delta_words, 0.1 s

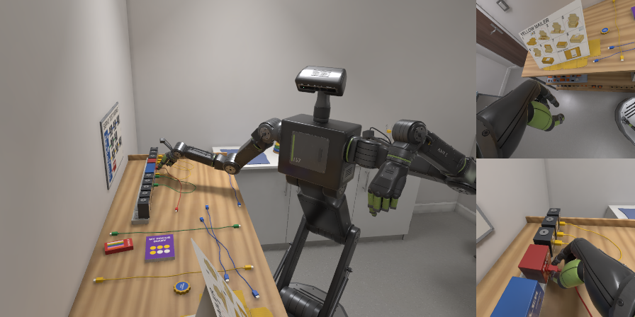R -425 727 1783, -63 77 -3, -4 0 100, 1, tips 12 37 124, 16 60 126, 7 45 62, -10 43 56, -22 42 51. L 396 444 826, 14 97 19, 69 -23 69, 7, tips 15 -31 125, 16 -62 126, 6 -44 74, -10 -40 65, -22 -39 59. Base. Camera 781, 1 35 94, 100 -3 0

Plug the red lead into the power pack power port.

R left 8 near 4 tipnear 1 cw 2 close 1t504518493i503478491m500500501r500500500l500500500 L right 1 close 1t501501500i500500500m500500500r500500500l500500500 B500500500
